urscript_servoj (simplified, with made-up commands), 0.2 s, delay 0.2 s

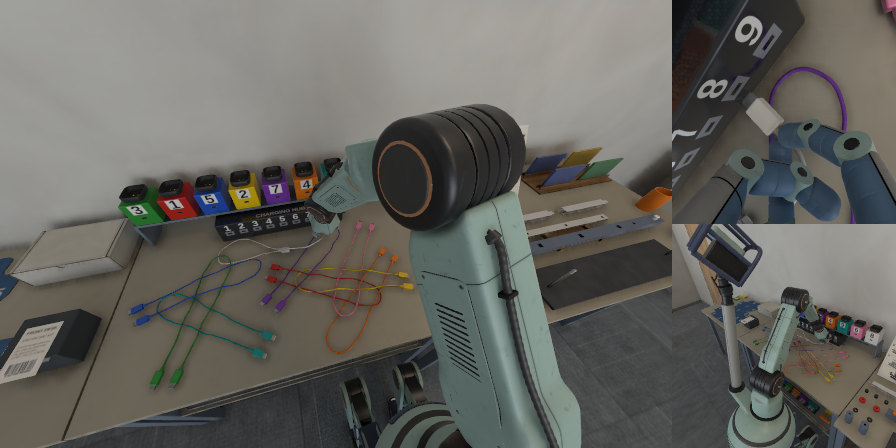R joints -15 26 103 -37 20 -140, 560 113 49, 42 -5 -90, -90 -15 -41, 11, tips 0 28 102, 7 0 143, -6 0 143. Torso joints 146. Base. Camera 60 192 644, 64 -16 -75, -24 -97 0
servoj([-0.2597, 0.4539, 1.7992, -0.6522, 0.3432, -2.4520])
rq_move(236)
set_thumb([0.000, 0.028, 0.102])
set_index([0.007, 0.000, 0.143])
set_middle([-0.006, 0.000, 0.143])
set_torso([0.146])
set_base([0.000, 0.000, 0.0000])

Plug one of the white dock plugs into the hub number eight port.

servoj([-0.2528, 0.4605, 1.7983, -0.6766, 0.3150, -2.4645])
set_thumb([0.000, 0.028, 0.101])
set_index([-0.006, -0.002, 0.135])
set_middle([0.004, 0.001, 0.139])
set_base([0.000, 0.000, -0.0001])
